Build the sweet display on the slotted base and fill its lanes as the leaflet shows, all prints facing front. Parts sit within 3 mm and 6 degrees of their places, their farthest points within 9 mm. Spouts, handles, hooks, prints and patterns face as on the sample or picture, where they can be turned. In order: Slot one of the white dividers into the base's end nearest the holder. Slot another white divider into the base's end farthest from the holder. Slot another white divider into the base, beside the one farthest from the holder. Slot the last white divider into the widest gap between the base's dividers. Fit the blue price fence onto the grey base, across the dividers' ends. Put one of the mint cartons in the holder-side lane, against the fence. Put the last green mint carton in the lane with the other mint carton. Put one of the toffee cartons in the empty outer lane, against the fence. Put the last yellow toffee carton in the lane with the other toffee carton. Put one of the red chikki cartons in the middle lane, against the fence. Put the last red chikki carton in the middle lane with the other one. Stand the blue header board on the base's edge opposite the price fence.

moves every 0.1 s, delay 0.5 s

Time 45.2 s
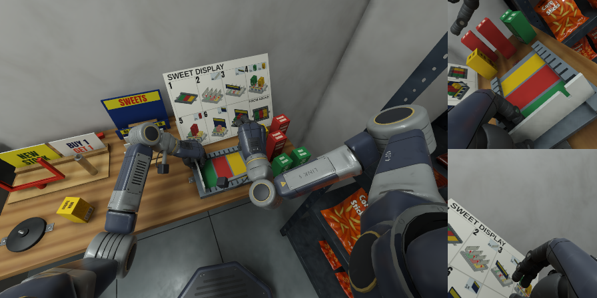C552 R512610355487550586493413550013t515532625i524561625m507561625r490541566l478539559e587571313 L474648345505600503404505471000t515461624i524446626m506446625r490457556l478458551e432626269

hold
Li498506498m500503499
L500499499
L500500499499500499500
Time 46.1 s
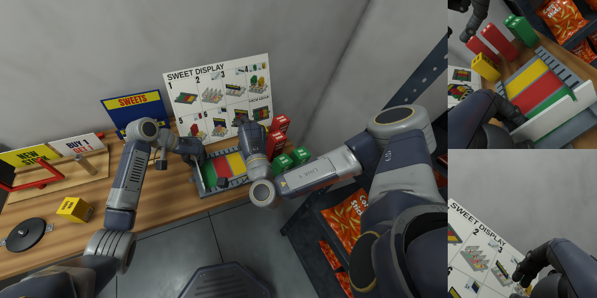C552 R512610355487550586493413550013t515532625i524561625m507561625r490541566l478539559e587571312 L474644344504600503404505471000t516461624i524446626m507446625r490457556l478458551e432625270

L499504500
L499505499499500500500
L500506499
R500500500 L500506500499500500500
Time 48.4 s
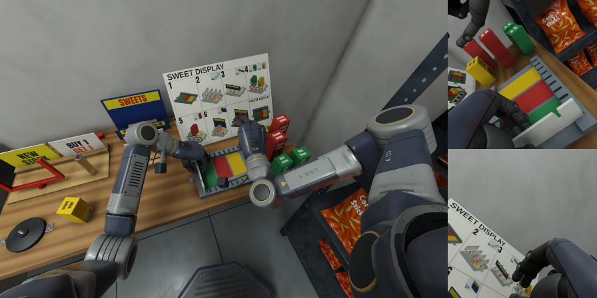C552 R512610355487550586493413550013t515532625i524561625m507561625r490541566l478539559e587571312 L476644338509600496405508470013t515467624i524439626m507439625r490460561l478460555e433626268

Lr500500502
Lr500500502
Lt500496500i499505500m500504500
L500499498i499506500m500505500
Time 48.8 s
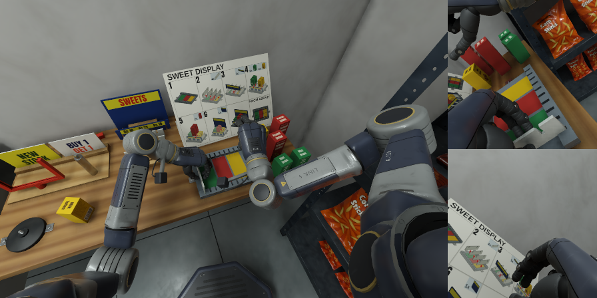C552 R512610355487550586493413550013t515532625i524561625m507561625r490541566l478539559e587571312 L478642331510599496406509468013t515467624i524439626m507439625r490460563l479461559e434629262

Lt500496500i500506500m500505500
Lt499496500i500506500m500505500
Lt499496500i500505500m500505500
Lt500498500i500502499m500505500
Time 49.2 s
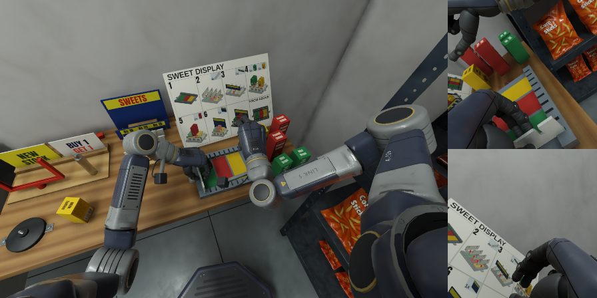C552 R512610355487550586493413550013t515532625i524561625m507561625r490541566l478539559e587571312 L478642331511599496406509468013t515467624i524439626m507439625r490460565l479461560e434629261

Lt501495498i499504498m499502499r500500499
Lt501489496i498506497m499503497r500500497l500500497
Lt502485494i498508497m499505496l501500497
Li498507497r500500497
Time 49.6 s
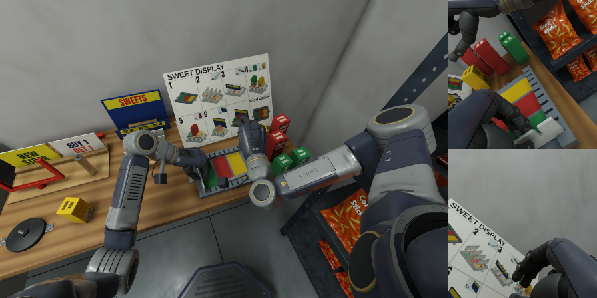C552 R512610355487550586493413550013t515532625i524561625m507561625r490541566l478539559e587571312 L478642330511599496406509469002t515462624i524446626m507445626r490460566l479461560e434629261

Lt501486495i498508497r500500497l501499498
Lm499506497l501500498
Lr500500497l500500498
Lr500500497l500500498
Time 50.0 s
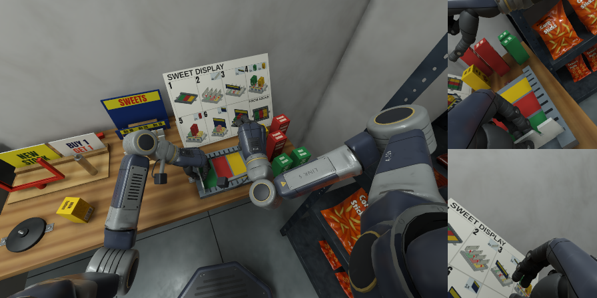C552 R512610355487550586493413550013t515532625i524561625m507561625r490541566l478539559e587571312 L478642330511599496406509469000t515462624i524447626m506446625r490460564l478461558e434629261

L499500499502499500500
L500502498503499500500r500499497l500499498
L500503498503500501500
L500504497503500502500
L500505497503500501500r499499499l500499499
L500505498502500501500
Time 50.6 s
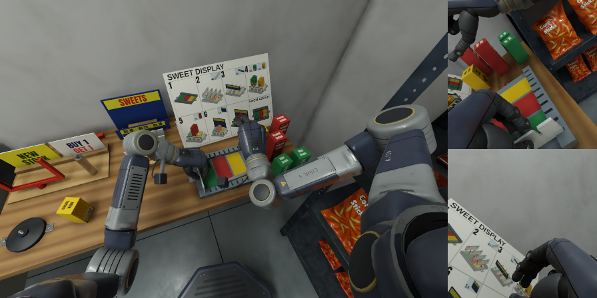C552 R512610355487550586493413550013t515532625i524561625m507561625r490541566l478539559e587571312 L478642330511599496406509469000t515461624i523447626m506447625r490460560l479460554e434629261

L500504498
L500502499501500500500r500499499l500499499
hold
hold
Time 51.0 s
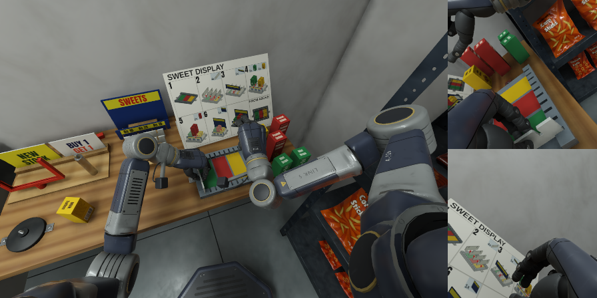C552 R512610356487550586493413550013t515532625i524561625m507561625r490541566l478539559e587571312 L478643330510600501406510468000t515461624i523447626m506446625r490459557l479459552e435630259

Lt501493498i499504499m500503499
L500500499t500501500i500501500m500501500l500501501
Lt500502500i500499500m500498500
L500500499t500503500i500497500m500497500
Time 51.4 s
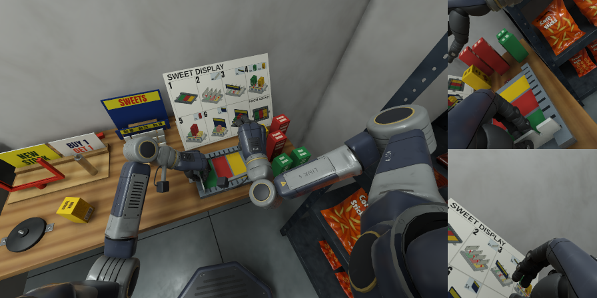C552 R512610356487550586493413550013t515532625i524561625m507561625r490541566l478539559e587571312 L479644330509600503406510468000t515461624i523447626m506447625r490458556l478458551e435631257

Lt500503500i500496500m500496500
L499497499t500504500i500493500m500495500r500502502l501500501
L499488498t500502500r500501504l501501504
L500477496r500503505
L503470485m501499500r500501506l501502505
L505468473l500500503
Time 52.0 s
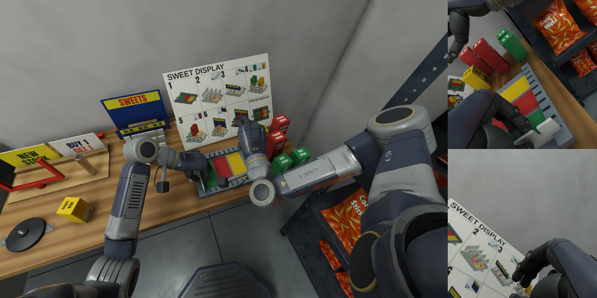C552 R512610355487550586493413550013t515532625i524561625m507561625r490541566l478539559e587571312 L479644330509600503406510468005t515464624i523445626m506444625r490458556l478459552e435631257

L504477471t500501500r500499503l500500502
L503489476r500500502l500500502
L502497486r500500502
hold
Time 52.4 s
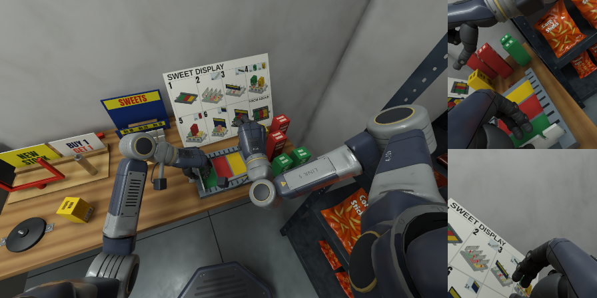C552 R512610355487550586493413550013t515532625i524561625m507561625r490541566l478539559e587571312 L479639329509600504406510468012t515467624i524439626m506440625r490459560l478460555e435630259

hold
hold
B500501501
L499499499 B498507508
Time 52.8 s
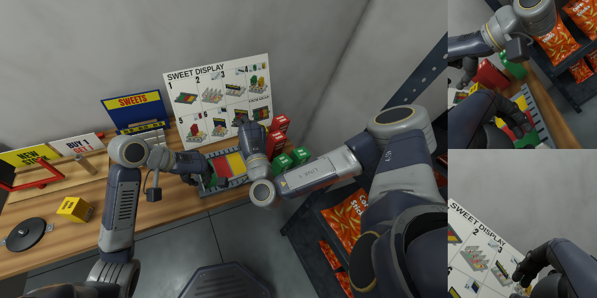C552 R512610355487550586493413550013t515532625i524561625m507561625r490541566l478539559e587571312 L480629318509599504406510468013t515467624i524439626m507440625r490460565l478460559e435631257

L499499499 B496520520
B492534534
B489545545
B487552553
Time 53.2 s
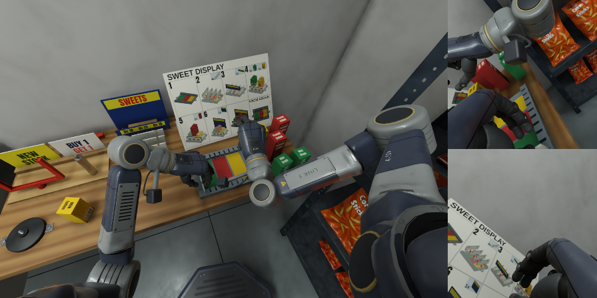C552 R512610355487550586493413550013t515532625i524561625m507561625r490541566l478539559e587571312 L481629317509600503406510468013t515468624i524439626m507440625r490460566l478460559e436631256

B486556557
B485556558
B486553554
B489546547
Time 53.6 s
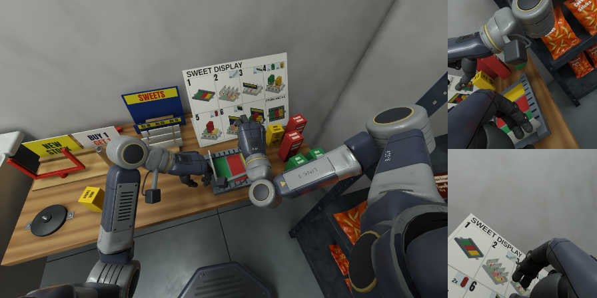C552 R510610355487550585493414550013t515532625i524561625m507561625r490541566l478539559e589571311 L479629317509600503406509468014t515468624i524439626m507440625r490460566l478460559e436631257

B491535537
B494523525
B498510511
hold
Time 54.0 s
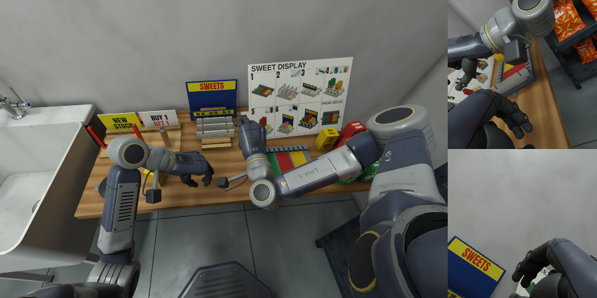C552 R512610355487550586493414550013t515533625i524561625m507561625r490541566l478539559e593571311 L481629317509599503406510468014t515468624i524439626m507440625r490460566l478460559e440631258

hold
hold
hold
hold
